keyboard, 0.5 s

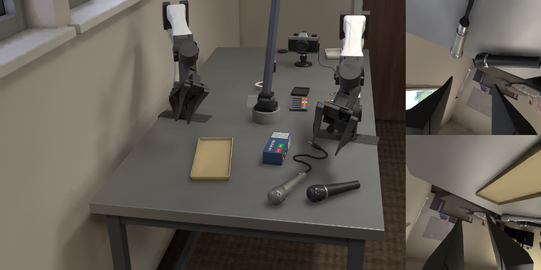R -98 647 1551, 2 61 -79, 83 43 36, 40. L 304 667 1347, -49 52 -70, 87 25 -43, 66. Camera 1619, -2 41 91, 100 5 0

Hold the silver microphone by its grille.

R> d56 r9 s22 i5 q18 j10 L> a37 r2 s34 i5 q2 l4
